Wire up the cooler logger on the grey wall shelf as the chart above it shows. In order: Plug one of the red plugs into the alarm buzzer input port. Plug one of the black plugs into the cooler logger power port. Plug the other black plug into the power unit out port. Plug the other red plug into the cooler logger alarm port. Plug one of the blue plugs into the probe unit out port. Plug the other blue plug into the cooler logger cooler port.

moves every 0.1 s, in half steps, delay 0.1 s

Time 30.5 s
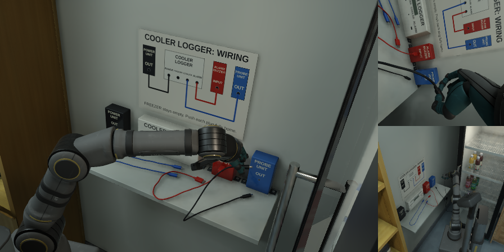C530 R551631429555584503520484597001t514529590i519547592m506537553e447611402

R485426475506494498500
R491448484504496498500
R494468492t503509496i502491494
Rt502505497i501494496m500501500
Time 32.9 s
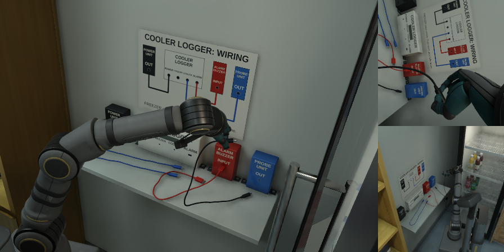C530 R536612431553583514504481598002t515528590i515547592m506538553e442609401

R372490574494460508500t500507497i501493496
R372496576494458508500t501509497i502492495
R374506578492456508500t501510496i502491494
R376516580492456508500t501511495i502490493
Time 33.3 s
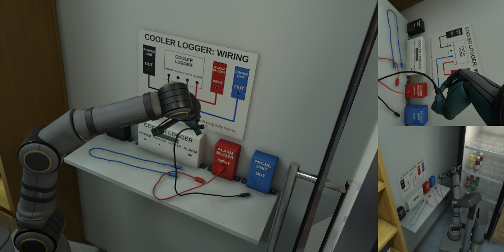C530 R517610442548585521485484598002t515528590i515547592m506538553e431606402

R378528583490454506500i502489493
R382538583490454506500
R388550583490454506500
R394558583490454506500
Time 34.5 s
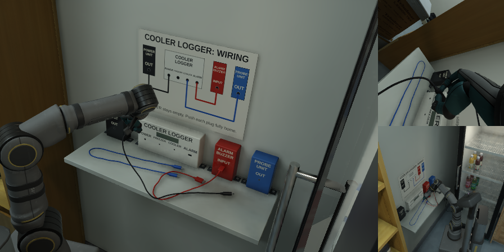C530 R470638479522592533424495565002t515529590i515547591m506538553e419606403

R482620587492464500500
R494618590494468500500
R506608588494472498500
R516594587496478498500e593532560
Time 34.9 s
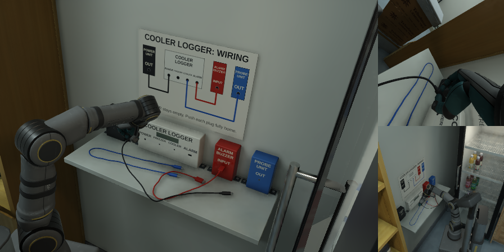C530 R465656492516594532413498549002t515529590i515547591m506538553e430607409

R522576579498484498500e584536556
R525558569
R524538553500496500500
R518524539
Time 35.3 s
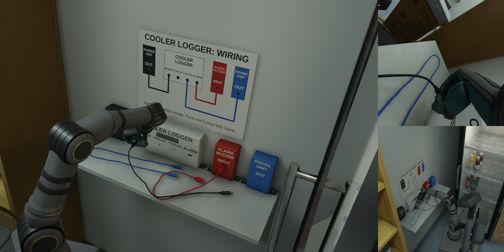C530 R468670504513594531408500540002t515529590i515547591m506538553e443612419

R513512523
hold
Rt501507497i502492495
Rt501504499i501495497
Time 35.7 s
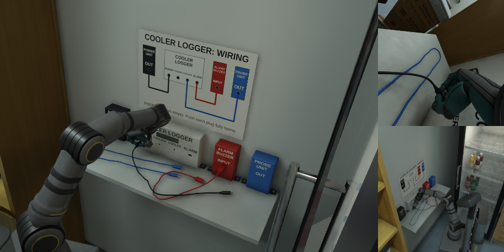C530 R470673509513594531408500539002t515529590i515547591m506538553e447615422

hold
hold
hold
hold
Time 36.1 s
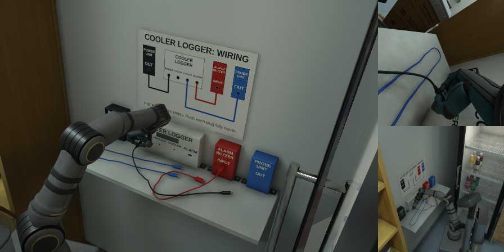C530 R470673509513594531408500539002t515528591i515547592m506538553e447615422

R500498500
hold
hold
hold
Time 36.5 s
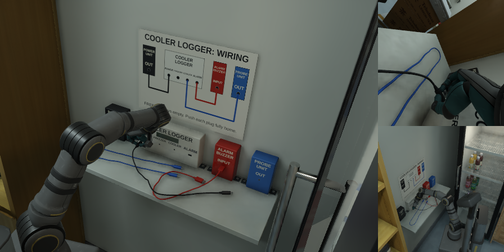C530 R470673509513594531408500539002t515528591i515547592m506538553e447615422

R502500502496500500500
R504498504494500502500
R508498508488500503500
R510498510486500507500
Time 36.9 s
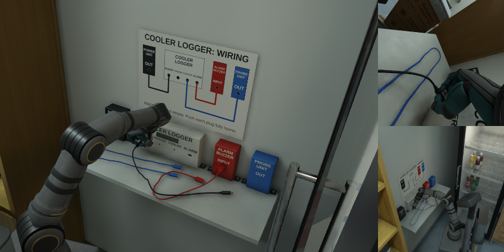C530 R470673509513595530408500539003t515528591i515547592m506538553e447615423

R509498512488500505500
R508500510
R506500508496502502500
hold
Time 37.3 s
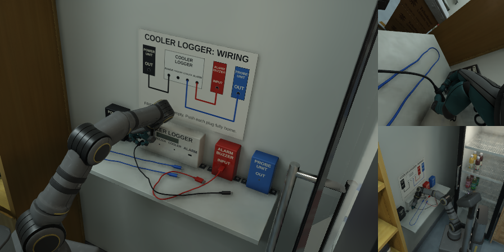C530 R471672511510597524408500539003t515528591i515547592m506538553e450618427

hold
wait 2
R500498502
R502498504498498500500
R502498506
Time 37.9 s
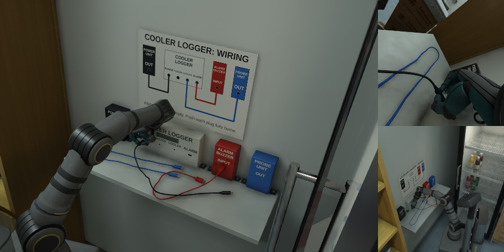C530 R472672511510597523408500540003t515528591i515547592m506538553e450618427

R504500506
R504500508
R504500508
R504500506
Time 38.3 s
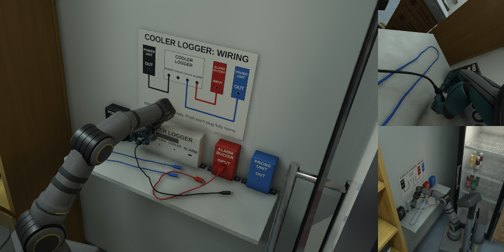C530 R472672512510597522408500539003t515528591i515547592m506538553e451619428

hold
hold
Rt499506497i501494497
Rt500507496i502493496
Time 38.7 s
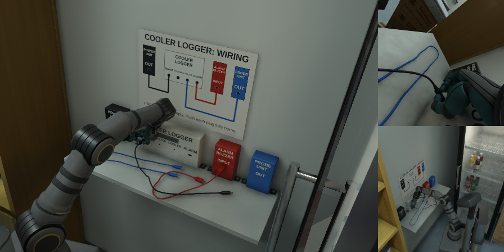C530 R472672512510597522408500539003t515528591i515547591m506538553e451620429

Rt500508496i502492495
Rt500509496i501491495
Rt500505498i500494497
Ri501495497
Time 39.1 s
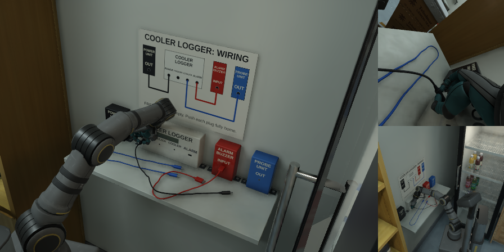C530 R472672512510597522408500539002t515528590i515547591m506538553e451620429

Rt500504498
hold
R502500504504500500500t500508496i501492495
R504502506508500498500t500510496i501491495
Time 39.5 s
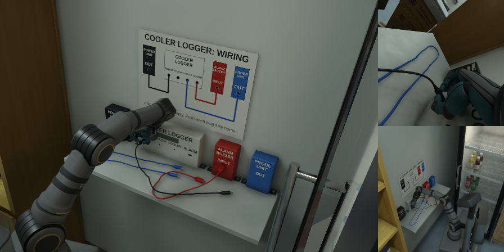C530 R472672513510597523408500539003t515528590i516547591m506538553e451620429

R506502508508498498500t500511495i502489494
R506502510506496498500t501514493i503487492
R505500512504494498500t501516492i503485490
R507500512502494498500t501518490i503484488
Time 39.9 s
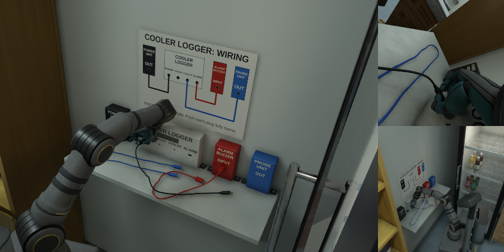C530 R473673513510596526407500538002t516528590i516547591m506538553e451620428

R507500512500494500500t501519488i504482486
R507500514500494500500t501520487i504481485
R507500514t501520488
R509500516
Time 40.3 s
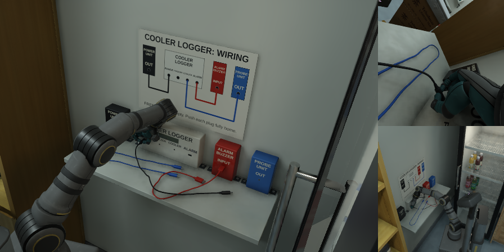C530 R473673514509596527406500535001t517529590i516547591m506538553e453621430

hold
hold
hold
hold
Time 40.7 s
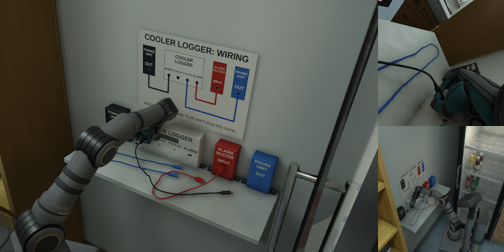C530 R473673515509596527406500534001t518529590i516547591m506538553e453622431

hold
R504500504
R502500500t499515491i503485489
Rt499505498i501494497
Rt500499500i500501500
Rt500499500
R502502502t500498500i500502500
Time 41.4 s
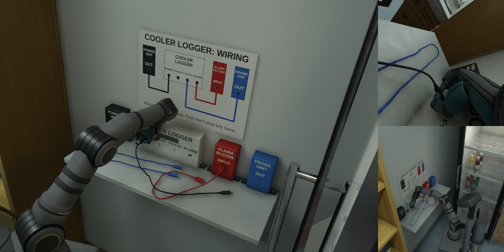C530 R473672515510596527406500534002t518529590i516548592m506538553e453622431

Rt500498500i500502500
Rt499494500i499506500m500499501
Rt497490501i498511499m500499504
Rt497494501i499508500m500500505
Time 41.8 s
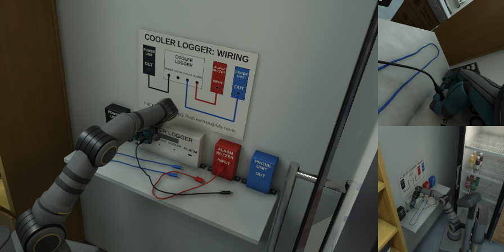C530 R474673515510596527406500534007t518526590i515552592m506538553e453622431

Rt497498500i499504500m500500505
R500498500i500499500m500500505
R500486496500504500500m500499504
R502472490500508500500t500501500m500499503
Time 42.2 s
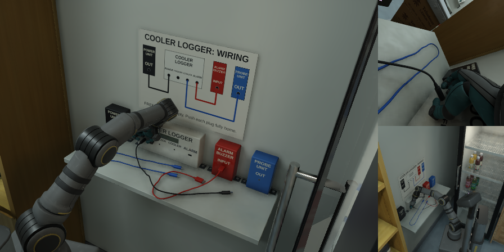C530 R474673515510596527406500534016t514520591i514559591m506537559e453622431

R515456477502518500500
R530450463502530498500
R554454446502540498500
R573462435502548498500
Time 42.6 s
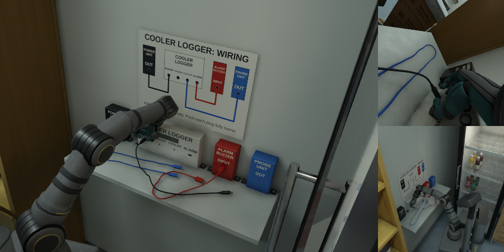C530 R475668513512596527409500541014t514521591i514558591m506536562e451619427

R592472424502552498500
R604480419504554498500
R612488413504552498500
R616492411502550498500
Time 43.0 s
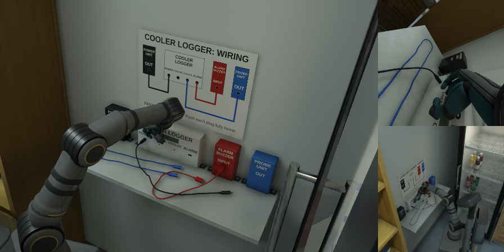C530 R488663502519595524422500563014t514521591i514558591m506536562e448614420

R618496409502548498500
R618498409502546496500
R618502409502546496500
R618504409500546496500
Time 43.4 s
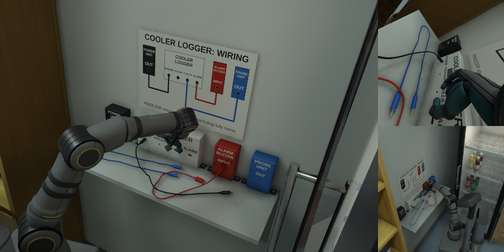C530 R506662489526595520441499581014t514521591i514558591m506536562e448613415

R620508409500548496500
R620512411500550496500
R614518415500550496500
R610524419500552496500
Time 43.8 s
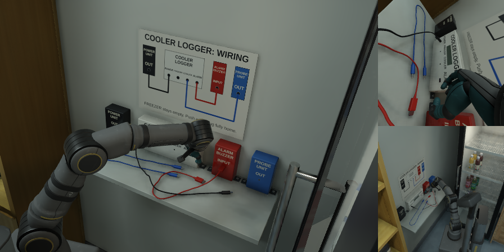C530 R524663475532594513462500593014t514521591i514558591m506536562e452614412

R595528428500550496500
R581532440500548496500
R562534453500542496500
R548536464500534496500
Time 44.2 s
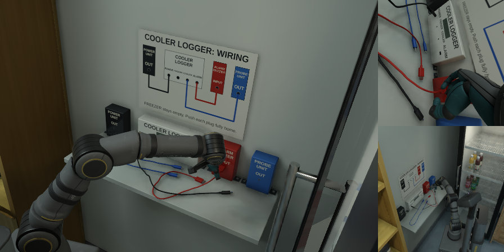C530 R540667463535593505488500599014t514521591i514558591m506536562e456616411

R533532477500526496500
R521528487500518498500
hold
hold
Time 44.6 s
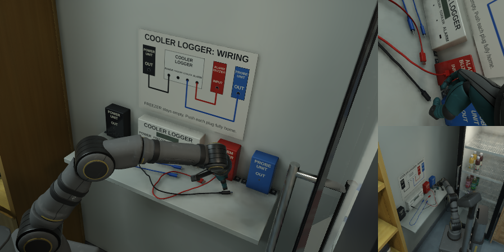C530 R546672459537593499504499600014t514521591i514558591m506536562e457617411

hold
hold
hold
R500502502500496498500
R502502502500490496500t500502499i500497499
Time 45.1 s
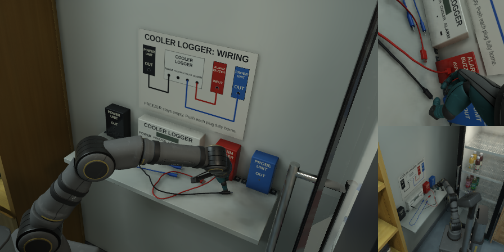C530 R547673458537593498506499600014t514521591i514558591m506536562e457617411

R504504502500480494500t500501500i500498500
R506506504500472492500t500501500
R508510506500464490500t500504499i500496499m500500498
R508514506501460488500t500500499i500499500m500500501
